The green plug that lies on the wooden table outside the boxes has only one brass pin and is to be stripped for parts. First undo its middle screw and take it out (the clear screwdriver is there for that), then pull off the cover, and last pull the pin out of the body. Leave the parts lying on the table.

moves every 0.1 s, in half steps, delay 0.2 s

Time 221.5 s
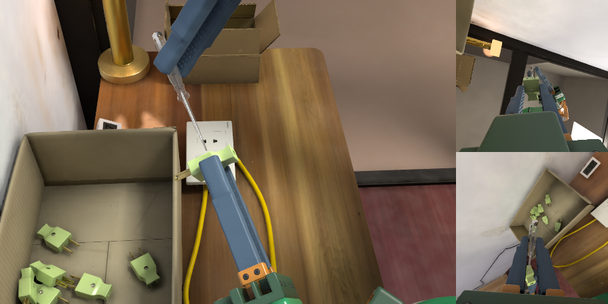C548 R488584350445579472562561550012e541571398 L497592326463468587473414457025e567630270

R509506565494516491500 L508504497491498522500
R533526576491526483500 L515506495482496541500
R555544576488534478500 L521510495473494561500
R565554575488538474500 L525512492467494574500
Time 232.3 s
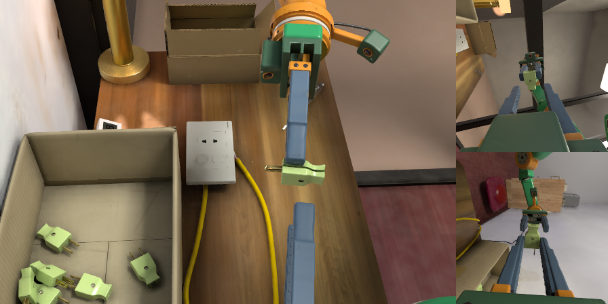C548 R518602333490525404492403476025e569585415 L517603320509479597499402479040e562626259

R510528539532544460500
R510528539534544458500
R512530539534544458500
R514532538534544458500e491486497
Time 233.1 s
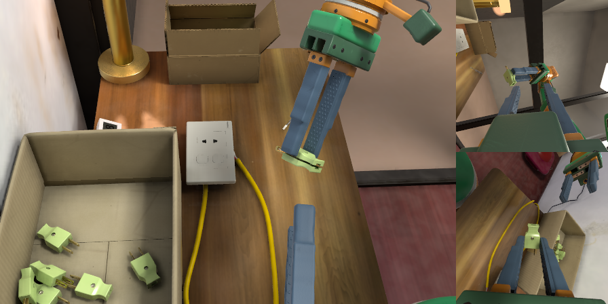C548 R522615349469578446425445463025e577572416 L517603320509479597499402479040e562625259

R521530541538544457500
R523536543539546455500e426506467
R523548541538542459500e449488476
R520574533529534469500e478494487
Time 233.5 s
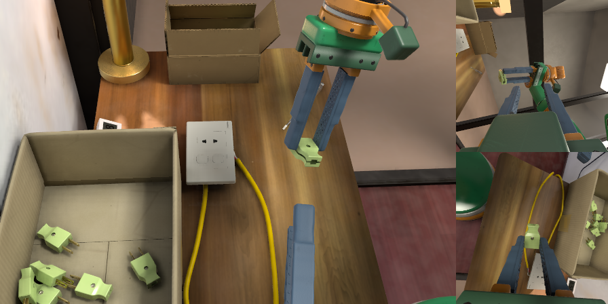C548 R525621360482596479403479486025e557589409 L517603320509479597499402479040e562626259

R513596520519522481500e500512498
R510604511509510491500
R507598503
R504576499498500502500
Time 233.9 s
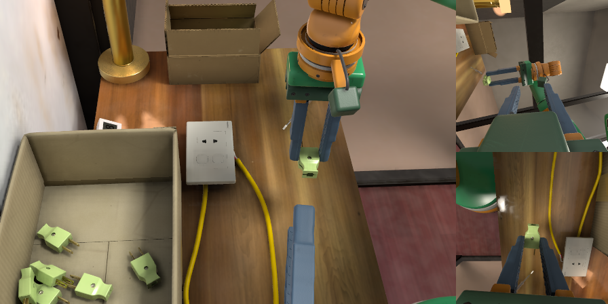C548 R527635366499600499400499506025e554589408 L517603320509479597499402479040e562626259

R502556498
R502538498
R502524498
R502510500
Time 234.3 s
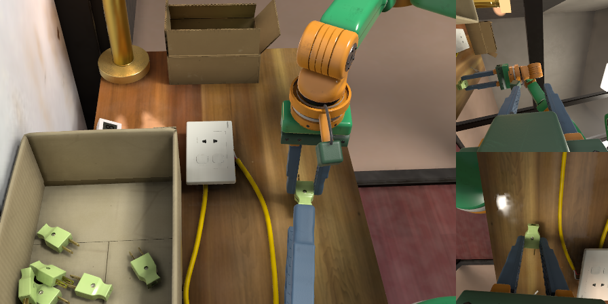C548 R528652366500600500400500508025e557594408 L517603320509479597499402479040e562626259

hold
hold
R502500500500500500510
R502500500500500500509
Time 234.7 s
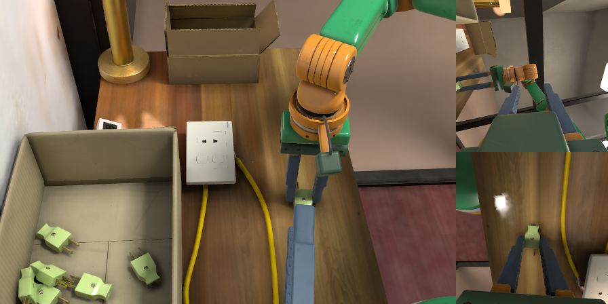C548 R528656366500600499400500507025e557595408 L517603320509479597499402479040e562626259

hold
hold
hold
R500492498
R500478498
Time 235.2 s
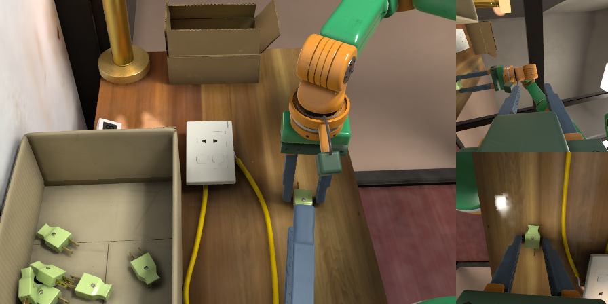C548 R528656366500600499400500507034e558595408 L517603320509479597499402479040e562626259

R501470508500488502500
R504466522503468504500
R505472534503450504500
R507482543501436506500
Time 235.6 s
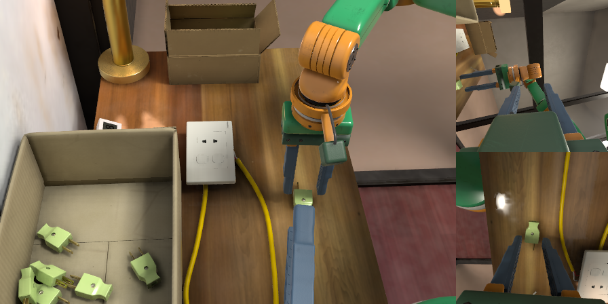C548 R528651367499600500400499501034e558594409 L517603320509479597499402479040e562626259

R508488547501430506500
R506490550503428506500
R506490550505428505500
R508490549505428507500
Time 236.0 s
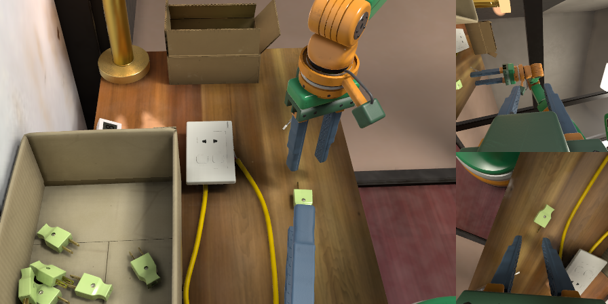C548 R530647377496600499411496455034e565587414 L517603320509479597499402479040e562626259

R508490547503428508500
R508490547503428506500
R508494549505428505500
R510498551505426505500
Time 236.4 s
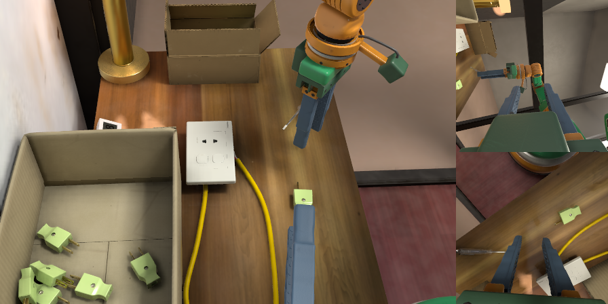C548 R531645388492600497451494413034e578576417 L517603320509479597499402479040e562626259

R510502551505426507500
R510506549505428507500
R510508549505428505500
R510508551505428505500
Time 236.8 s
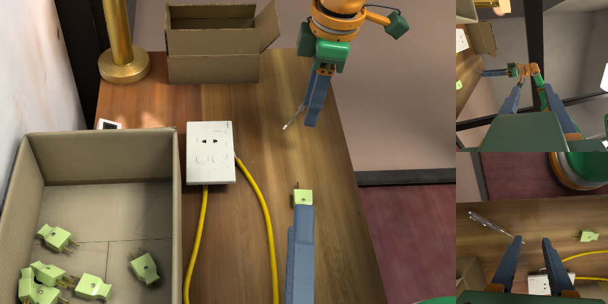C548 R533646399490599494503495400034e585569416 L517603320509479597499402479040e562626259

R510508551505428505500
R512508549505428505500
R512508547505430505500
R511506543505436505500
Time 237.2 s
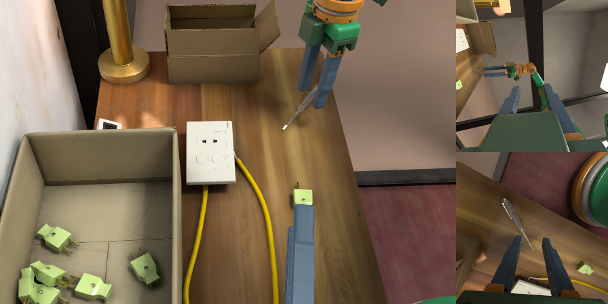C548 R535647408491599491548496412034e587568416 L517603320509479597499402479040e562626259

R509504533505450503500
R505502521504468501500
R504502512502482502500
hold
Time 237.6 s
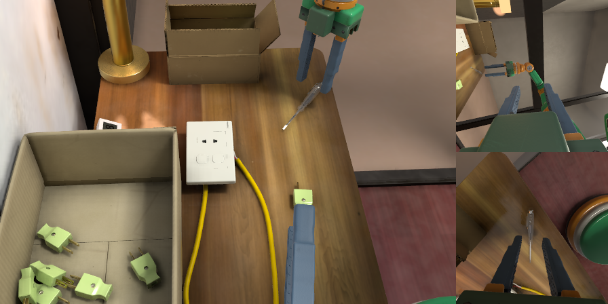C548 R537649416492599488579499439034e587568416 L517603320509479597499402479040e562626259

hold
R500500500502500500488
R500508500
R502518498500502500500
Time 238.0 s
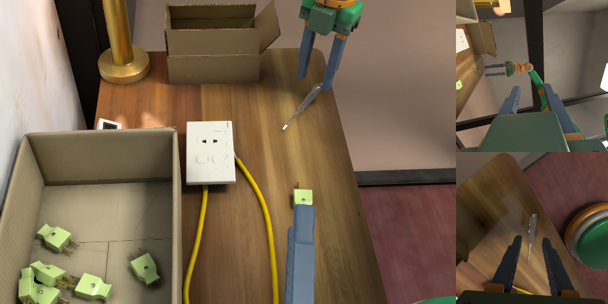C548 R537649417492599489582500443034e587568416 L517603320509479597499402479040e562626259

R502528498
R499536496500502500500
R499532496
R499522496
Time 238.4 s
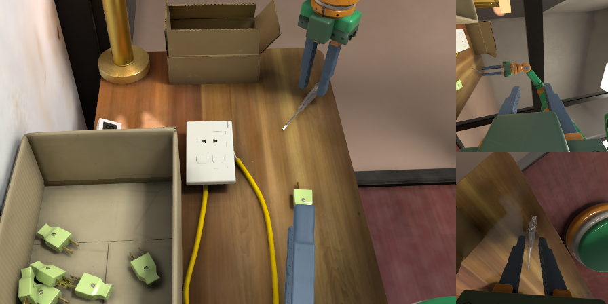C548 R537654417492599489582500442022e586570416 L517603320509479597499402479040e562626259

hold
hold
hold
R502500500500500500478
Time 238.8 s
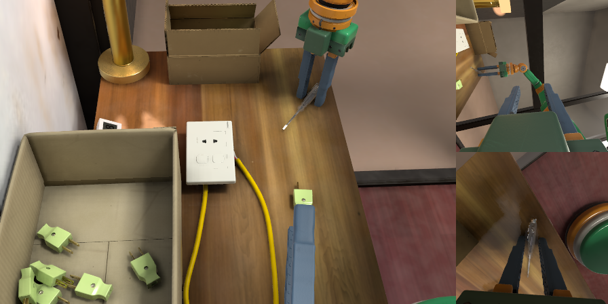C548 R536658416492599489582500442022e584572417 L517603320509479597499402479040e562626259

hold
hold
R500500500
hold
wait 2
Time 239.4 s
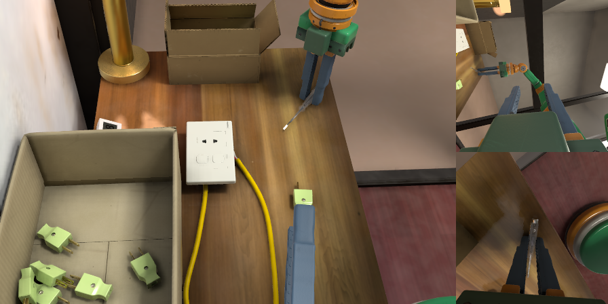C548 R536658417492599488582500442012e584572417 L517603320509479597499402479040e562626259

hold
R500492498
R500480498
R500456500
R500428500e526484496
R497406492496502499500
R491394479485508494500
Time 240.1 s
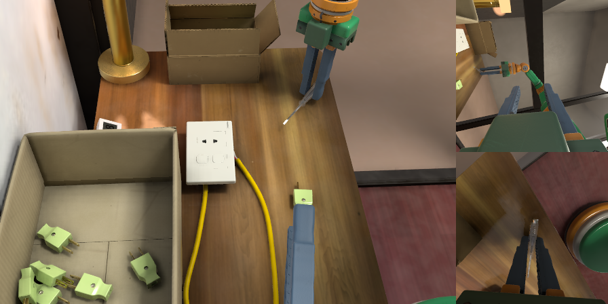C548 R536653417492599489582500442012e585570416 L517603320509479597499402479040e562626259

R481408458468516487500
R466438430446524478500
R460464415430532471500
R462480413428536467500
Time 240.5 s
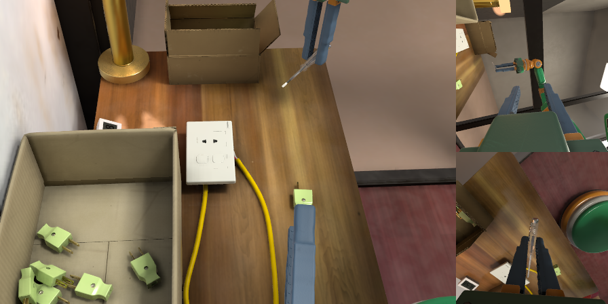C548 R535633413495598479578490438012e587569416 L517603320509479597499402478040e562626259

R469484420433542464500 L502504502497498496500
R479486433441544461500 L503510508494498489500
R488486441444546456500 L507524521488494476500
R494488450448546454500 L508542535479490461500
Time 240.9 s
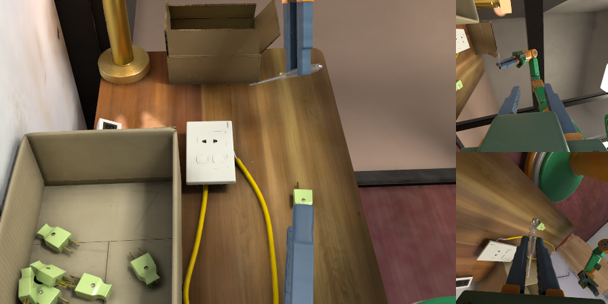C548 R526626394505572430548437439012e569583415 L517604321507480598497402480040e563626259

R496490460454542457500 L510548539478490455500
R497492470466532467500 L509540533481490458500
R498494476473526474500 L506536527482490464500
R496494478476524476500 L506534525483492468500
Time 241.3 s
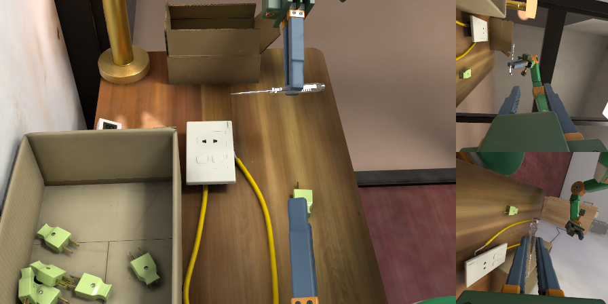C548 R524624385499544410510411456012e568586414 L518611327499491600474404491040e568628259

R497496480476522478500 L508532525485494470500
R499496484481518481500 L507528521488494474500
R500496486483518482500 L507524517488494478500
R500496488483518482500 L507524517488494478500
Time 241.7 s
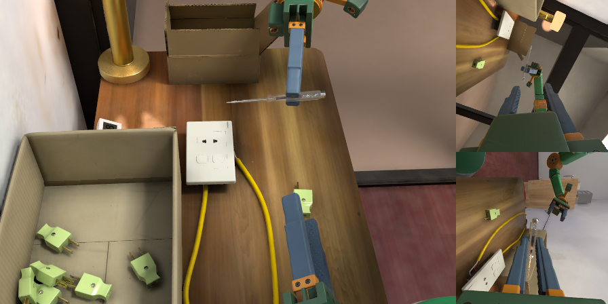C548 R523623380488525404484404477012e572588415 L520619334492506600449414501040e571629258

R500498490481518483500 L507524517488494478500
R500496490483518484500 L507524517488494478500e500504512
R501496484476524476500 L508534525483492468500
R502496477466534465500 L512550537477490455500
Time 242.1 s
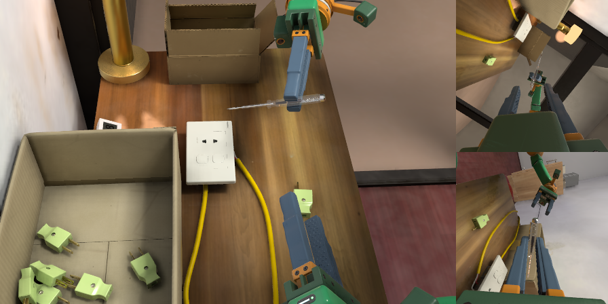C548 R523622377480517403471405489012e576591415 L520624338490514598437423505040e572629259

R504498477461544458500e595548472 L515560544473486444500
R509498478460550452500e610550456 L518564548470484438500
R511500480457550450500e614544439 L518564546468484438500
R513502480457550450500e605536424 L517562542468486442500
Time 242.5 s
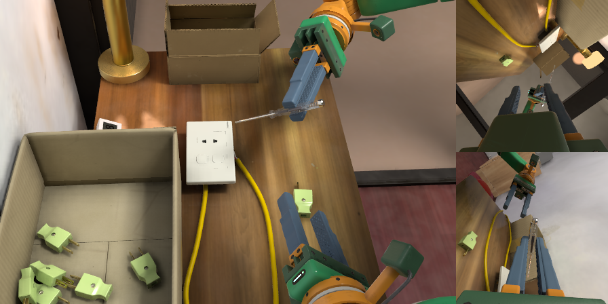C548 R522622373460503408449416520012e591599412 L523634346491533594415448510040e570630264

R513504478457550450500e599524413 L514550536474488452500
R515506477455550450500e590508406 L512534524482490466500
R515508479458548452500e576494409 L508520511491494481500
R515508479462544453500e562480419 L503508504495498493500
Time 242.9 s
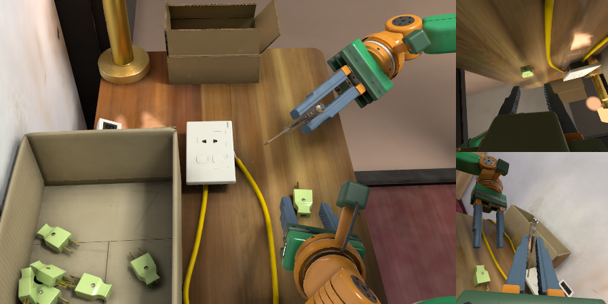C548 R524622368429499430439451562012e614606397 L526647355501554584401490508040e565628275

R512506484468538463500e546478432
R508504489476526476500 L500500500500500500500
R505502493486512486500
hold
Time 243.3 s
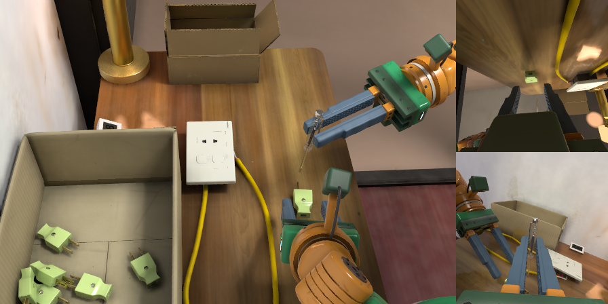C548 R527624364411510456455491589012e628603379 L527649357504558582400499506040e564628278

hold
R500500498500500500500
hold
hold
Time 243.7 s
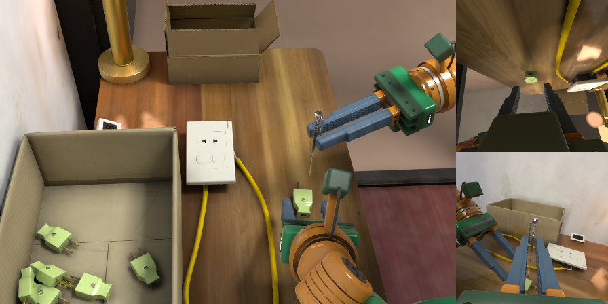C548 R527624364409514460459500591012e630603374 L527649357504558582400499506040e564628278

hold
hold
hold
L500498498
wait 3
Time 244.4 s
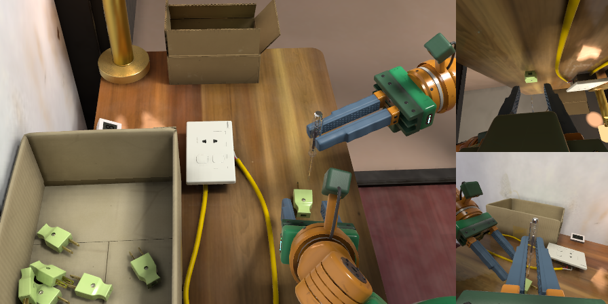C548 R527624363409514460460500591012e630603374 L527649357504558582400499506040e564628277

R501506492 L501508508
R499514484e497514480 L503516518
R497518480e494518475 L504524528
R497516482e495514481 L505528532e496494515
R500510488 L503524528e491494509
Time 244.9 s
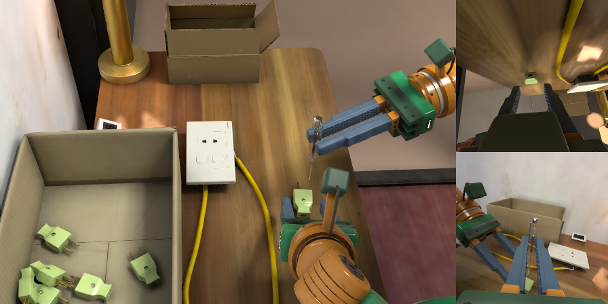C548 R527626362409514460460500592012e630605372 L527651359504558582400499506040e564628279

L501514518e493496505
L499506508
L500502502
hold
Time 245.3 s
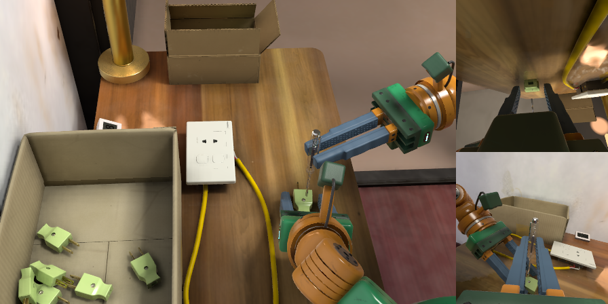C548 R527628360409514460460500592012e629607369 L528656365504558582400499506040e563627281

hold
L502500498500500500460
hold
L500500500
hold
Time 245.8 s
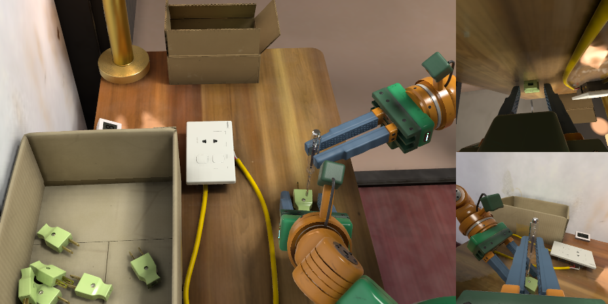C548 R527628360409514460460500592012e629606369 L528656365504558582400499506039e563627281

R498502500
R497508505
R499510504e493512493
R500506502
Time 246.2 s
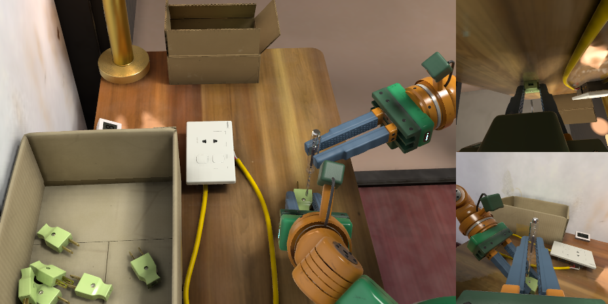C548 R526628360409514460460500592012e629607369 L528656366504558582400499506025e563626281

hold
hold
R500504498
R500510498
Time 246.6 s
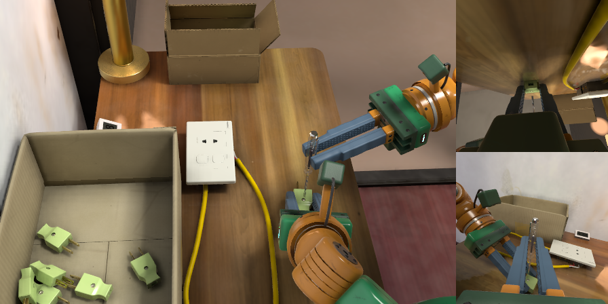C548 R526630361409514460460500592012e628608368 L528656366504558582400499506025e563626281

R500510500
R500508500
hold
R502500500
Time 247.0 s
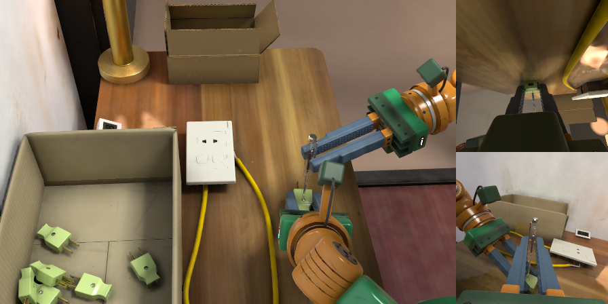C548 R526631361409514460460500592012e627609368 L528656366504558582400499506025e563626281

hold
hold
R500502498
R500504498
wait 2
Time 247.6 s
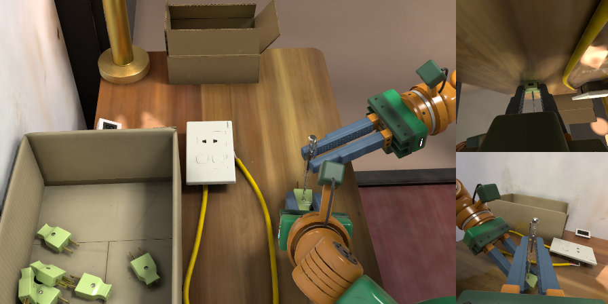C548 R526632361409514460460499592012e627609368 L528656366504558582400499505025e563626281

R500502498500486498500
R500502498500472498500
R498502498498468500500
R498502498500468500500
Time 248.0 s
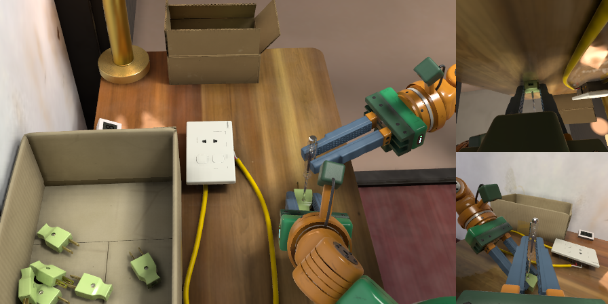C548 R526632360413514454453500588012e627610370 L528656365504558582400499505025e563626282

R498500498500468500500
R500500498500470500500
R500500498500482502500
hold
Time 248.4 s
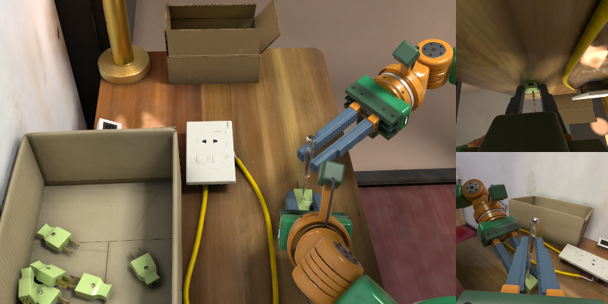C548 R526632360426514434433501574012e620612383 L528656366504558582400499506025e563626281

R500500498502500500500
hold
hold
R502496500
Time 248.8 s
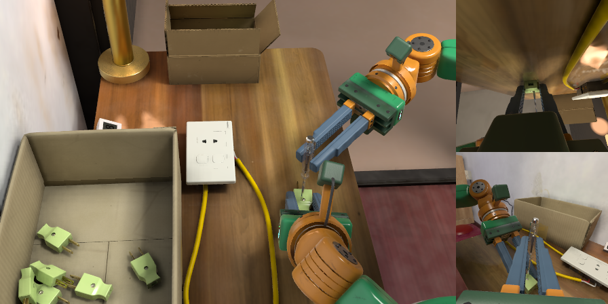C548 R526632360430514430429500571012e617613387 L528656366504558582400499506025e563627281

R502492500500502500500
R504494501500514500500
R504498501500526500500
R504500501500532502500
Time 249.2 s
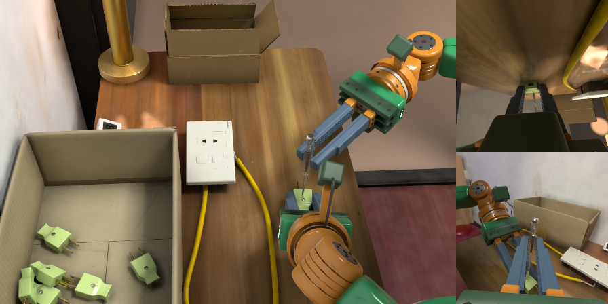C548 R526631360429514431431500572012e617613387 L528656366504558582400499506025e563627281

R502500500500528502500e529496439
R500500500500518500500
hold
hold
